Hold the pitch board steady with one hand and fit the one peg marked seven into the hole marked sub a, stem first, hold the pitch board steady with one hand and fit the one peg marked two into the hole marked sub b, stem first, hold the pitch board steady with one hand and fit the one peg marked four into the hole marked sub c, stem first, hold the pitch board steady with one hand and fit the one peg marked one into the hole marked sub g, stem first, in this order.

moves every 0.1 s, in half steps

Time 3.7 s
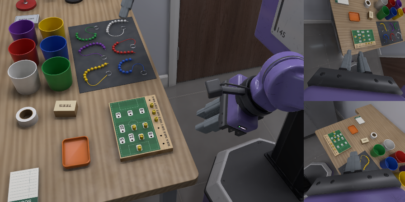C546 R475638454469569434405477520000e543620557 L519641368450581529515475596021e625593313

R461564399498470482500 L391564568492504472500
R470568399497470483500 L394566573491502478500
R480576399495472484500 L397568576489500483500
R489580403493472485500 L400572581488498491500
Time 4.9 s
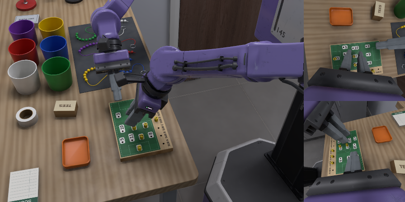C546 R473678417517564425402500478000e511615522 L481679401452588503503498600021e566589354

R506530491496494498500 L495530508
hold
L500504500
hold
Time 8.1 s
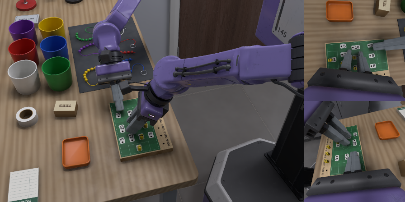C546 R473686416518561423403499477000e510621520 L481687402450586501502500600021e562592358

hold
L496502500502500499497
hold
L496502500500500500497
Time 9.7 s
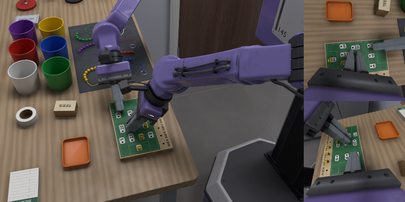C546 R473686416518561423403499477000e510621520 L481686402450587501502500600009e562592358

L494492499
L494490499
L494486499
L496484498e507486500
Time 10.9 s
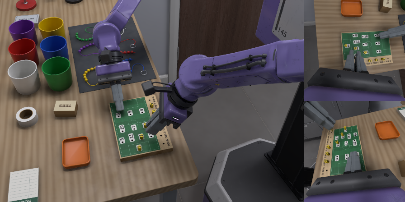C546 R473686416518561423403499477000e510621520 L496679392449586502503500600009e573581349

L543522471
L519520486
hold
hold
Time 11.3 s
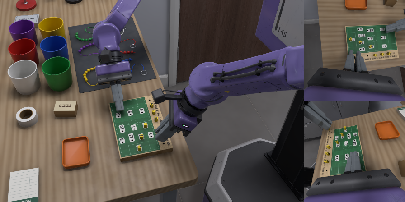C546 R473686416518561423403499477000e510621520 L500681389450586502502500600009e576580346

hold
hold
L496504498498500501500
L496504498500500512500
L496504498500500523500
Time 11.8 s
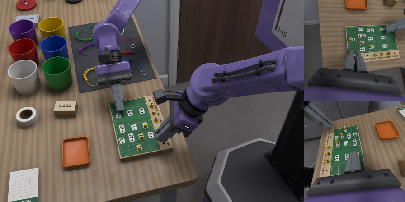C546 R473686416518561423403499477000e510621520 L500681389447585501502500600009e576580346

L497504499501500528500e503508486
L498504501501500525500
L498506501
L498508501501502509500
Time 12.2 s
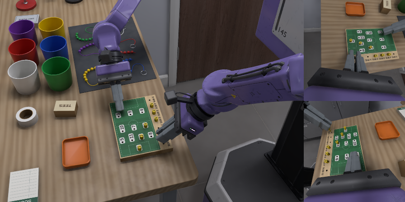C546 R473686416518561423403499477000e510621520 L501682389437577501502500600009e576582343

L496508500
L496508500
L496508498
L496508498
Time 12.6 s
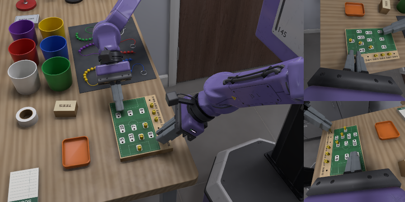C546 R473686416518561423403499477000e510621520 L501683389436576502503500600009e576583343

L496510498
L496510500
L496512500
L497514499
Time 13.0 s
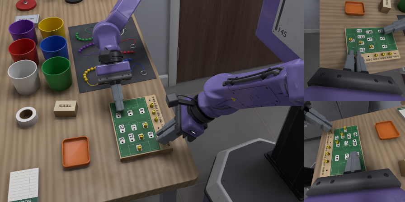C546 R473686416518561423403499477000e510621520 L501684389436577502503500600009e575584342

L496514498
L496514498
L496514498
L496514498
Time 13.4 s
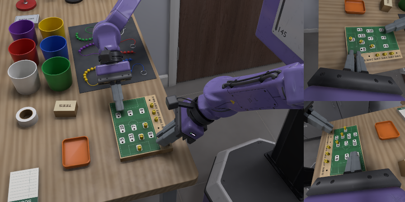C546 R473686416518561423403499477000e510621520 L501686389436576502503500600009e575585342

L496512498
hold
hold
hold
L496504498
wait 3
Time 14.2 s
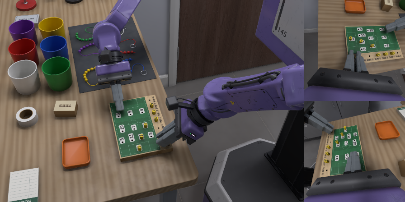C546 R473686416518561423403499477000e510621520 L501686389436576502503500600009e574586342

L496504498500500500510
L496504498500500500508
L496502500
hold
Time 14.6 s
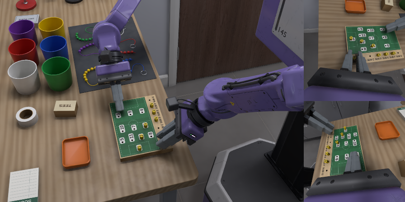C546 R473686416518561423403499477000e510621520 L501686389435576502503500600017e574586342

L496498500
L496488500
L491478501500500496500
L479470504500500488500
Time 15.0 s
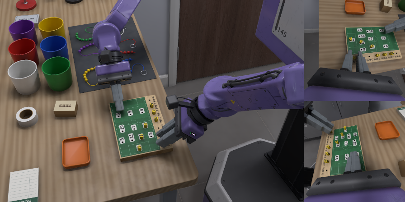C546 R473686416518561423403499477000e510621520 L501684389436576502503500600017e575585342

L459472509498498482504
L433482518500498477500
L420494524500500477500
L428506524502500480500
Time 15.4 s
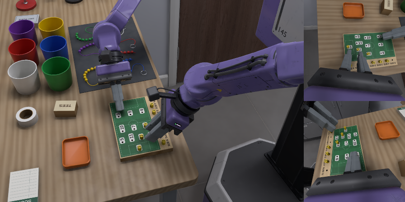C546 R473686416518561423403499477000e510621520 L492681391444583501502501600021e572581351

L446512519502502485500
L469510510
hold
hold
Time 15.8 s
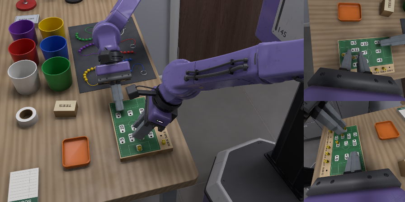C546 R473686416518561423403499477000e510621520 L486682394450587502503500600021e568585353

hold
hold
L497516499
L498528501500498500500
L498532501
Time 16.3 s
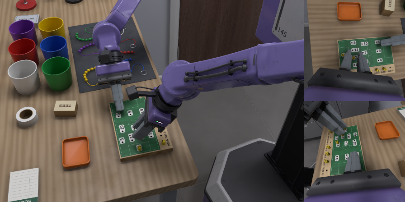C546 R473686416518561423403499477000e510621520 L486683394450587502503500600021e567586354

L497528499
L497518499
hold
hold
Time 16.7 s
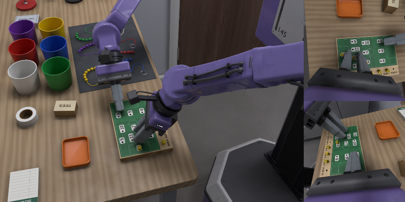C546 R473686416518561423403499477000e510621520 L486687394450586501502500600021e566587354

L497504499499500498497
hold
L494502499500500500497
hold
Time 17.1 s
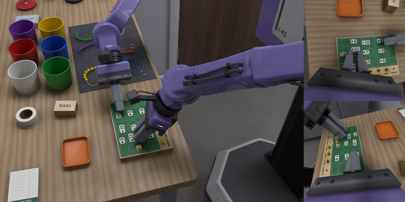C546 R473686416518561423403499477000e510621520 L486687394450587501502500600015e566587355

L494502499500500500497
L497502499
L497502499500500500497
hold
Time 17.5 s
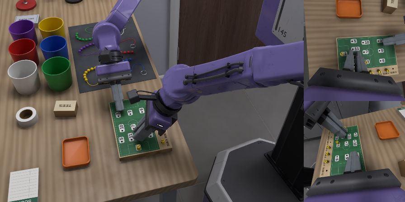C546 R473686416518561423403499477000e510621520 L486686394449586502503499600010e567587354

hold
L496504498499500498500
L496504498499500498497
hold
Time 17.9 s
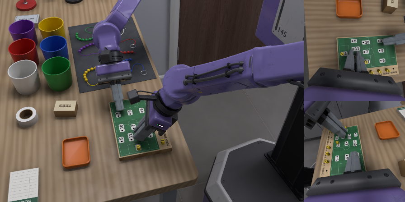C546 R473686416518561423403499477000e510621520 L486686394450586502503500600009e566587354

hold
L496500498
L496496498
L496492498
L496488498
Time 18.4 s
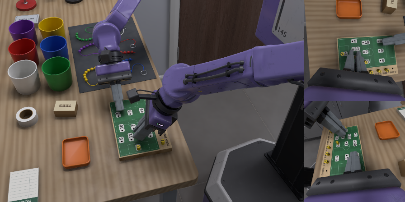C546 R473686416518561423403499477000e510621520 L486685394450586501503500600009e567587354

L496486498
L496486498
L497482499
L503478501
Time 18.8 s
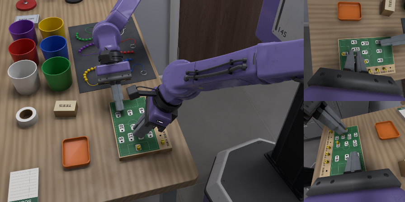C546 R473686416518561423403499477000e510621520 L486682394450586501502500600009e568586354

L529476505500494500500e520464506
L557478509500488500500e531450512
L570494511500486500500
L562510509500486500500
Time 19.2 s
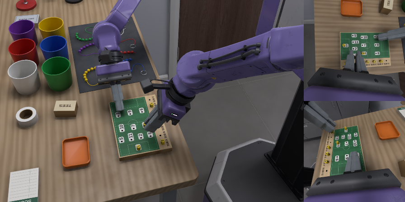C546 R473686416518561423403499477000e510621520 L495679396449586498497500600009e572579355

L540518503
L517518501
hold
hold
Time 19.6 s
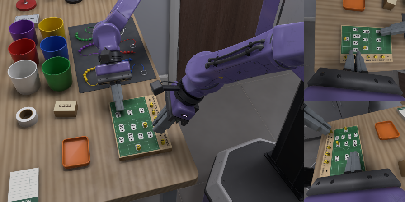C546 R473686416518561423403499477000e510621520 L499681396449586497494500600009e572577356

hold
hold
L497506499
L497510499
L497514499501500497500
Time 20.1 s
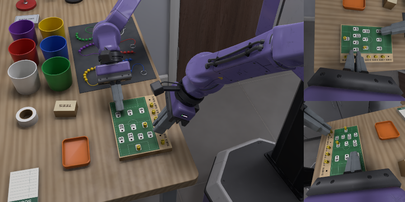C546 R473686416518561423403499477000e510621520 L499682396449586497494500600009e572578356

L497516499
L497514499
L497512499
hold
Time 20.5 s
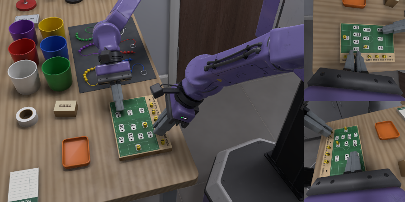C546 R473686416518561423403499477000e510621520 L499684396450587497494500600009e571579356

L494508499
L494508499
L496510498
L497512499
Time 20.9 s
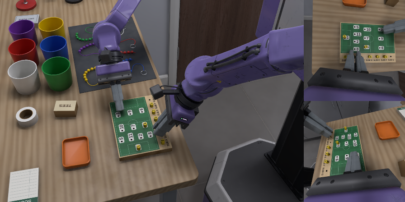C546 R473686416518561423403499477000e510621520 L499685396450587497494500600009e571579356

L497514499
L497514499
L496514500
L496514500
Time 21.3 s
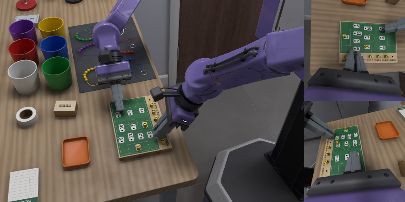C546 R473686416518561423403499477000e510621520 L499686396450587497494500600009e570580356

L497512499
hold
hold
hold
L497506499500500500508
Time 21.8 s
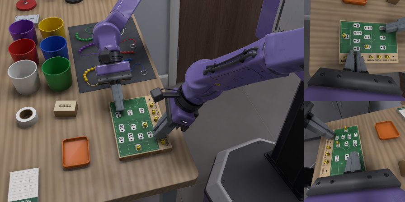C546 R473686416518561423403499477000e510621520 L499687396450586497494500600009e570581357

hold
hold
hold
L494502499
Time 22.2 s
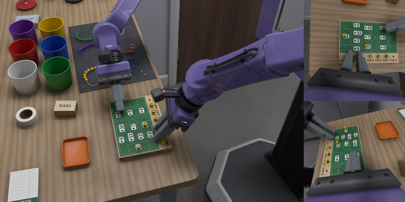C546 R473686416518561423403499477000e510621520 L499687396449586497494500600017e570581357

L494492499
L487478506
L463466523
L442466539499500498504
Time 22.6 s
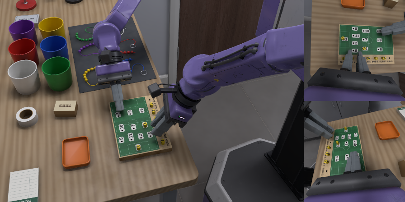C546 R473686416518562423403499477000e510621520 L496683398450586497494500600017e570580357

L433482544
L443498538
L463506523
hold
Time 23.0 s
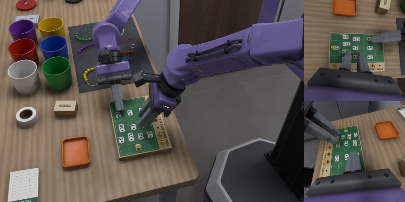C546 R473686416518561423403499477000e510621520 L488682404450587496494501600021e566583362

hold
hold
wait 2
L498516501502500499500e495502508
L498528501
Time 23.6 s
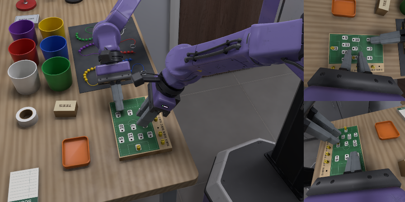C546 R473686416518561423403499477000e510621520 L488682404450587497494500600021e566584362

L498532501
L497528499
hold
hold
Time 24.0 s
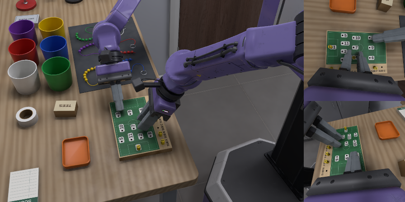C546 R473686416518561423403499477000e510621520 L488686404450587497494500600021e564585363

L496504500
L496504500500500500497
hold
L497502499500500500497
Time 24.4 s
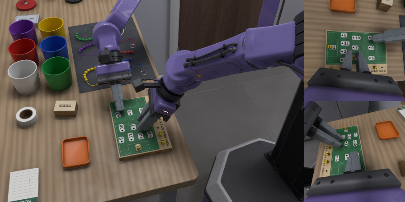C546 R473686416518561423403499477000e510621520 L488687404450587497494500600018e564586364

L497502499
L497502499500500500497
hold
L494504499499500498497
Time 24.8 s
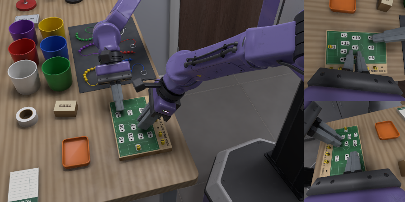C546 R473686416518561423403499477000e510621520 L488687404450586497494500600012e564585364

hold
L496504500502500499497
hold
hold
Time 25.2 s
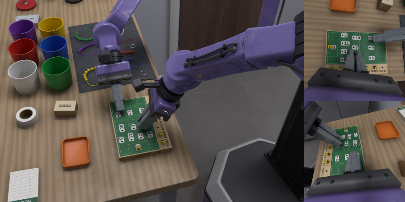C546 R473686416518561423403499477000e510621520 L488687404450587497494500600009e564586364

hold
L496500500
L496496500
L496492500
L496488500
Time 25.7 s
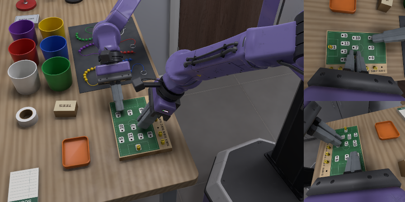C546 R473686416518561423403499477000e510621520 L488686404450587497494500600009e564585363

L496486500
L497484499
L497482499
L502480499
